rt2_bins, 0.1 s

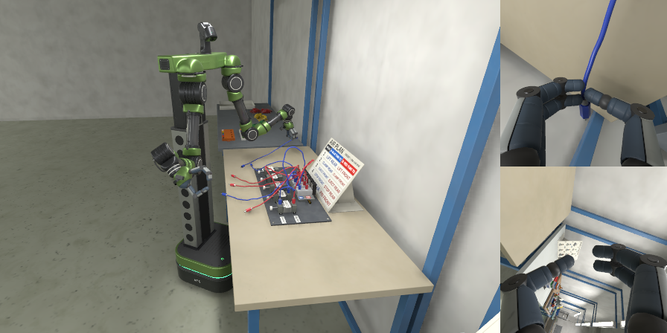R 403 -611 282, 97 18 -16, 8 42 91, 24, tips 0 -21 130, 12 20 130, -12 20 131. L 416 567 111, 44 -11 -89, -70 58 -41, 0, tips 0 10 129, 12 -7 131, -12 -8 131. Base. Camera 961 -1466 804, -37 83 -40, 91 41 0

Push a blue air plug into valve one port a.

0 128 128 128 128 128 128 206 128 128 128 128 128 128 128 128 128 134 114 128 120 118 133 255 128 128 128 128 128 128 128 128 128 128 128 128
